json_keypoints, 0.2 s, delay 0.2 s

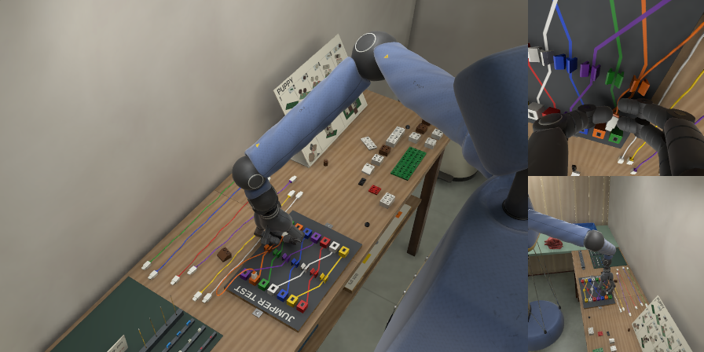R 703 -258 24, 0 -33 -94, 94 33 -11, 6, tips 0 -16 159, 15 12 160, -15 13 162. Base. Camera -81 654 1445, 49 -52 -69, -73 -68 -1
{"arm": {"points": [702.9, -218.6, 137.1, 691.0, -262.4, 25.2, 715.4, -253.7, 22.3], "thumb": [0.0, -16.3, 159.5], "index": [15.2, 11.7, 160.1], "middle": [-15.2, 12.9, 161.9]}, "base": [0.0, 0.0, 0.000]}

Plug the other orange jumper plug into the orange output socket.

{"arm": {"points": [694.9, -233.2, 145.0, 686.0, -272.1, 31.4, 704.7, -265.3, 29.3], "thumb": [0.0, 4.2, 145.4], "index": [15.2, -3.0, 151.5], "middle": [-15.2, -6.4, 149.9]}, "base": [0.1, 0.1, 0.001]}
